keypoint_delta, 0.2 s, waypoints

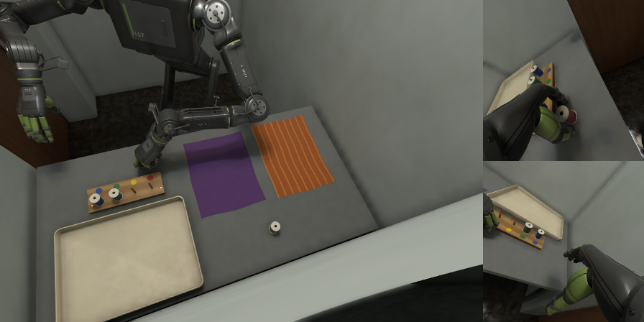R -555 749 481, 2 99 -15, 11 -15 -98, 96, tips 15 -12 123, 21 106 124, 4 106 125, -13 107 122, -28 104 102. L -267 891 439, 0 100 1, 83 -1 55, 47, tips 15 -15 125, 24 -78 125, 7 -78 125, -10 -40 66, -21 -39 60. Base. Camera 1703, 8 89 45, 100 -9 0

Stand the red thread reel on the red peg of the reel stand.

R500500500t500500500 L500510500497500498504500503t500500500i500500500r500500500l501500499 B500500500
